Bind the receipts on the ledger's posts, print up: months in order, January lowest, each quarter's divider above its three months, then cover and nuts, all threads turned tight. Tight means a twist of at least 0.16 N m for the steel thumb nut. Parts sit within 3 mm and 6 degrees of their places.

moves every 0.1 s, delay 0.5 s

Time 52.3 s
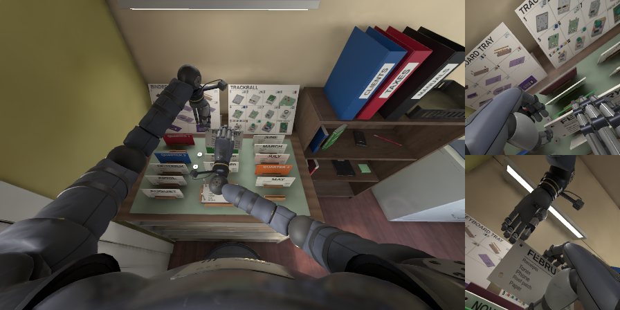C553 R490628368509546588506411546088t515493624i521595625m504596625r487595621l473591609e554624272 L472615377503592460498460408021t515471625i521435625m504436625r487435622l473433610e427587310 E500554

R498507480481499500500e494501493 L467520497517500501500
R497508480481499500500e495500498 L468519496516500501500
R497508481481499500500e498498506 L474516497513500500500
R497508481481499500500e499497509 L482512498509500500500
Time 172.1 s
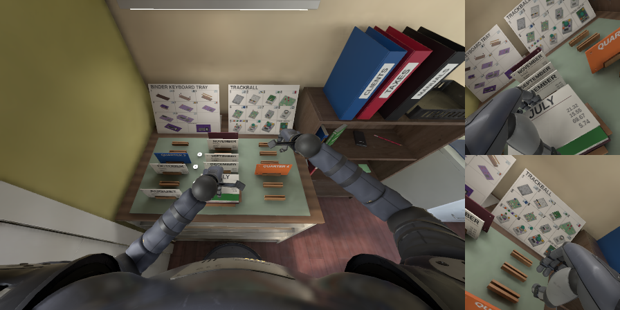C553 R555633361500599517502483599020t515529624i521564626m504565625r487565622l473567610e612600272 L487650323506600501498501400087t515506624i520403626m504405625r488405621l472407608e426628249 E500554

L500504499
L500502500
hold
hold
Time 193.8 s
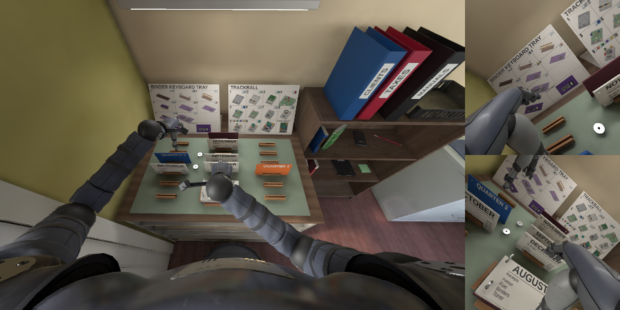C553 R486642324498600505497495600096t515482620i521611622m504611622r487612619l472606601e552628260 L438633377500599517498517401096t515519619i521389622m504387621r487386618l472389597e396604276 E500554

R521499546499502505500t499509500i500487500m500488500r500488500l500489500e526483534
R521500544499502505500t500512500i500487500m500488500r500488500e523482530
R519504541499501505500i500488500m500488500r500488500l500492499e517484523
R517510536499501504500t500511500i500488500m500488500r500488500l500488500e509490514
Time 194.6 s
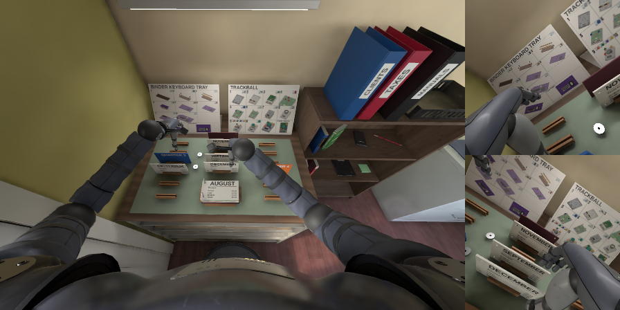C553 R501642356486599501501499600057t515506625i521576625m504580625r488581622l473579609e566619280 L438633377500599517498517401096t515519619i521389622m504387621r487386618l472389597e396604276 E500554

R500509499t500502500i500498500
R500503499t500506498i500496499m500497499
Rt500502500i501500500m499500500
Rt500508499i500498500m500499500
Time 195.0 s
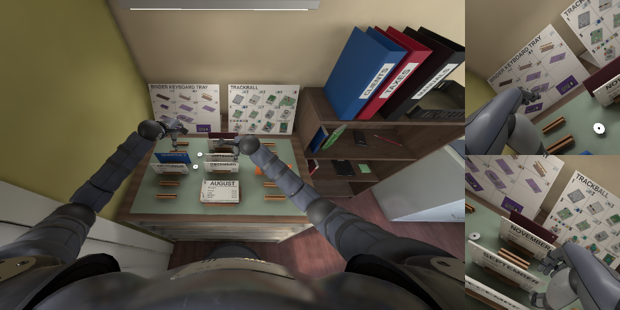C553 R504652364483599500502500600033t515518625i521566625m504566625r488567622l473568609e568617283 L438633377500599517498517401096t515519619i521389622m504387621r487386618l472389597e396604276 E500554

Rt500501501m500498501r500497500l500497500
Rt500504500i500496500m500495500r500495500l500495500
Rt500503500i500496500m500495500r500495500l500495500
Rt500505500i500496500m500494500r500495500l500495500
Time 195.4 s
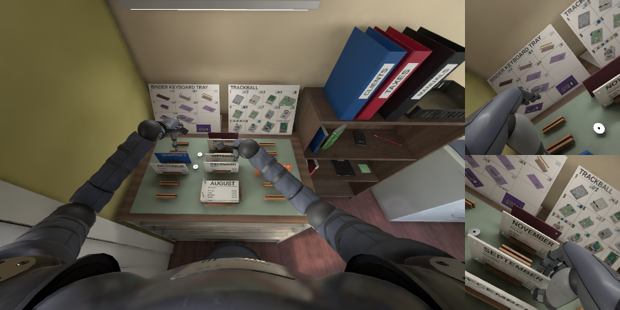C553 R504655364483599500502500600022t515526624i521562625m504563625r488565622l473567609e568618282 L438633377500599517498517401096t515519619i521389622m504387621r487386618l472389597e396604276 E500554

Rt500504500i500496500m500495500r500495500l500495500
Rt500504500i500496500m500495500r500495500l500495500
Rt500504500i500495500m500494500r500495500l500495500
Rt500504500i500495500r500495500l500495500
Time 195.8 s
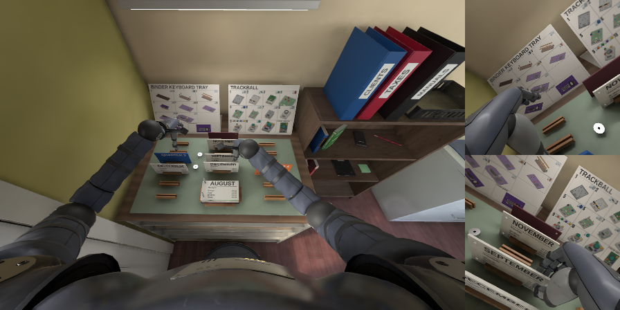C553 R504655364483599501502500600015t515530624i521560625m504560625r488561622l473564609e568618282 L438633377500599517498517401096t515519619i521389622m504387621r487386618l472389597e396604276 E500554

Rt499500500i500498500m500499499r500494500l500494500
Rt500506498i500498499m500499498
Rt501512496i500496498m500498498
Rt501514495i499495497m500496498
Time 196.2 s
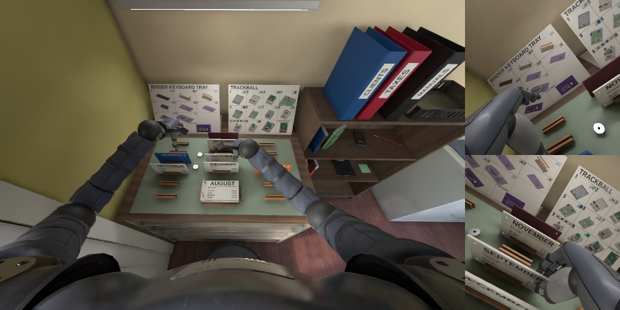C553 R504655364483599501502500600004t516535624i521555625m504554626r487555622l473558609e568618281 L438633377500599517498517401096t515519619i521389622m504387621r487386618l472389597e396604276 E500554

R500499500i499494497 L501500499
R500492500t501512496i499492497m501494498r500499500l500499500 L506498496503500500500
R500481500 L513496493506500500500
R501466500r500499500l500499500 L523494487510500500500
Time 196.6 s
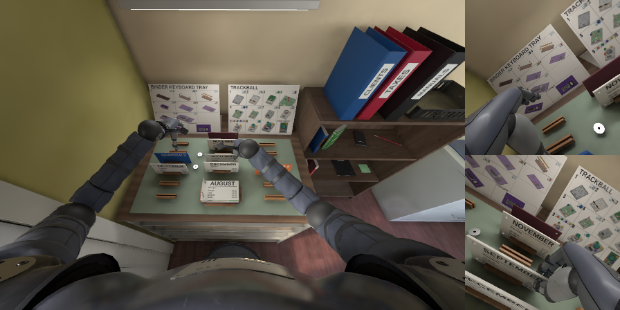C553 R504655364483599501502500600001t515537624i521553625m504553625r487549622l473551609e568618281 L438633377500599517498517401096t515519619i521389622m504387621r487386618l472389597e396604276 E500554

R501454500499500501500m500495498e504490515 L532492482514500500500
R503448502497500501500e509480526 L537490479516500500500
R507450504494500500500e508475530 L539490478517500500500
R513464509488500500500 L540490479518501500500
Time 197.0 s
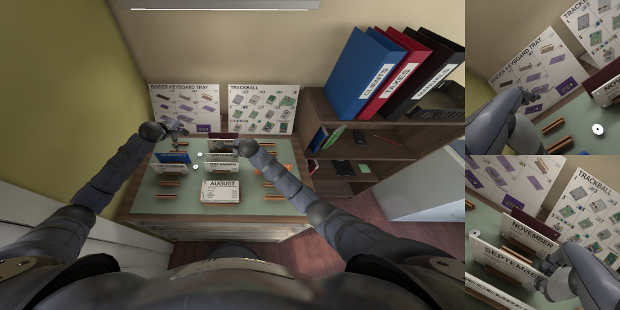C553 R504653364483599501502500600000t515539624i521554625m504553625r487548622l473550609e568618282 L440633376500598520498520402096t515519619i521389622m504387621r487386618l472389597e396605275 E500554

R518480513483500500500e502473527 L539491480518501500500
R520489514481500500500e505470527 L538491480517500500500
R521493515481500500500e502473523 L538492479517500500500
R520495514482500500500e496476520 L539492479518500500500
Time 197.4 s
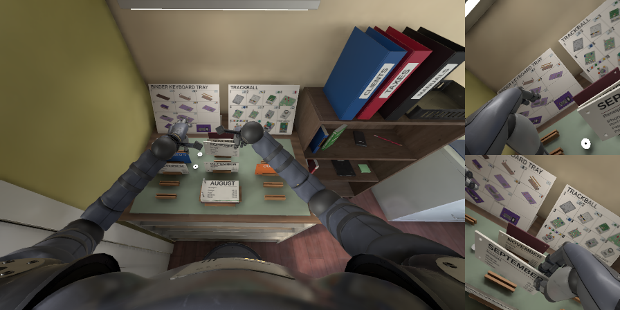C553 R505633365482598498502502600000t516538624i521553625m504552625r487548622l473550609e570613289 L454628369500591541499541409096t515519619i521389622m504387621r487386618l472389597e401612268 E500554

R518496512483500500500e496475518 L539491480518500500500
R514497509487500500500e499478514 L541493483517500500500e535510480
R509498506492500500500e500484509 L544496487516500500500e528506495
R505499503 L544502500512500500500e523503515
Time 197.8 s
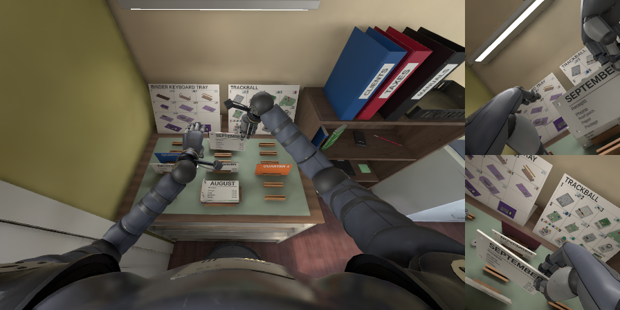C553 R513624369482595473502527596000t516538624i521553625m504552625r487548622l473550609e572601301 L471624360501577563499563423096t515519619i521389622m504387621r487386618l472389597e412622257 E500554

L540509515508500500500e526501525
L529515526e524498526
L517517530
L507514525
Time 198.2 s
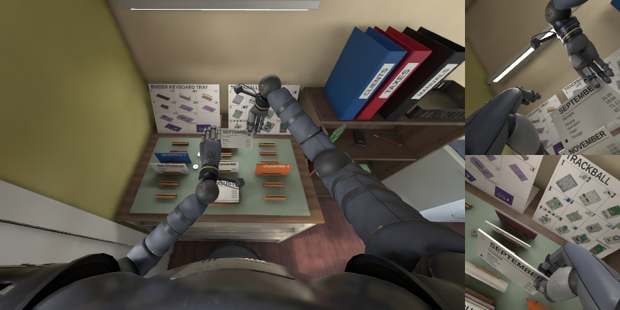C553 R520622373482586453502548587000t516538624i521553625m504552625r487548622l473550609e571590309 L489620353501558581499581442096t515519619i521389622m504387621r487386618l472389597e427629246 E500554

L501510516
L499505508
hold
hold
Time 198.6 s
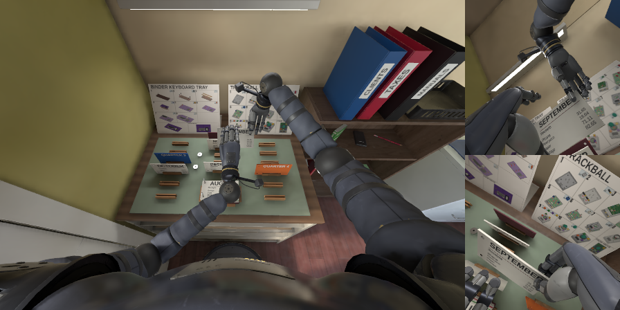C553 R521622374482586451502550587000t516538624i521553625m504552625r487548622l473550609e571588310 L504624360501550587499587450096t515519619i521389622m504387621r487386618l472389597e438629254 E500554

hold
L499502507498505496500t500495503i500507503m500504503r500504503l500504503
L498504513497509493500t500488505i500517503m500512504r500512504l500510507
L498504512498507495500t500487504m500513503r500513503
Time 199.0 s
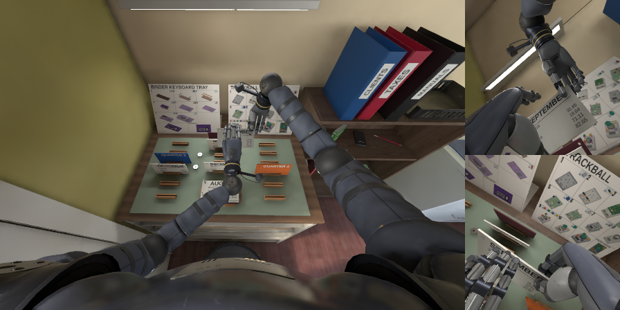C553 R521622374482586451502550587000t516538624i521553625m504552625r487548622l473550609e571588310 L505628367501550587499587450096t515519619i521389622m504387621r487386618l472389597e442628261 E500554

Rt500512496 L499503507499505497500t500487502i500506500m500512501r500512501l501510506
Lt500493501i500503500m500506500r500506500l501508504
Lt500509497i500501500m500505500r500506500l500503502
Lt500510497m500501500r500507500l500504502
L500500500t500506498i500503500r500506500l500504502
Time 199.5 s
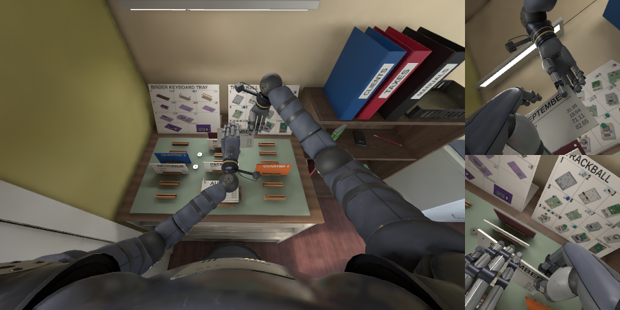C553 R521622374482586452502550587000t516538624i521553625m504552625r487548622l473550609e571588310 L505629370510552585500585448096t515515622i521397625m504391624r487391620l472393600e439627263 E500554

Lt500500501r500501500l500501501
Lt500499501i500502501
Lt500498501m500501500
R500499500 Li500502500m500502500r500504500l500503501
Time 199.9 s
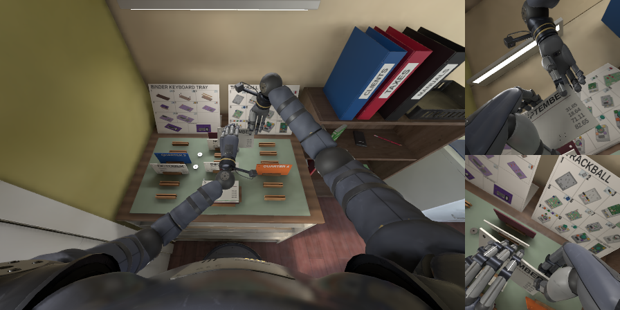C553 R521622374482586452502550587000t516538624i521553625m504552625r487548622l473550609e571588310 L505629371515552584500585447088t515507624i521404625m504403625r487403621l472403606e437626264 E500554

Lt500495502i500506500m500505500r500507500l500505501
Rt499508497i500495498m501497499 Lm500505500r500508500l500505501
Rt500502500i500499500m500499500 Lt500494502m500504500r500501500l499502500
Rt500499500i500501500m500501500r500501500l500501500 Lt499494502l499499499
